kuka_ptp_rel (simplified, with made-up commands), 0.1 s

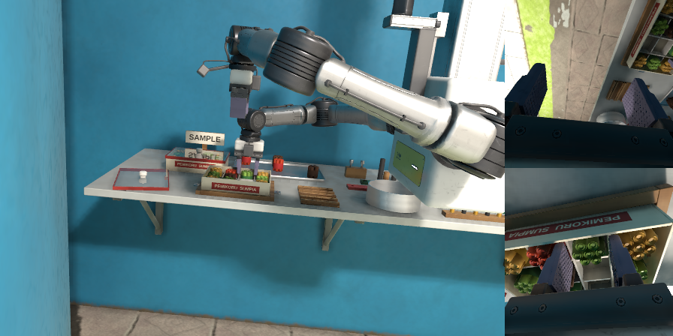R joints 75 64 -81 106 82 -87 132, 490 -363 56, 0 0 -100, -100 1 0, 47. L joints 109 4 -89 77 108 -96 74, 513 -71 286, 0 0 -100, 0 -100 0, 94. Torso joints 279. Base. Camera 443 997 407, 2 -97 -24, -100 -4 8

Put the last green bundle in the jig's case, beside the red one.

R: PTP_REL {A1 0.39, A2 0.28, A3 0.30, A4 0.22, A5 0.39, A6 -0.56, A7 -0.10}
R: GRIP(41.7)
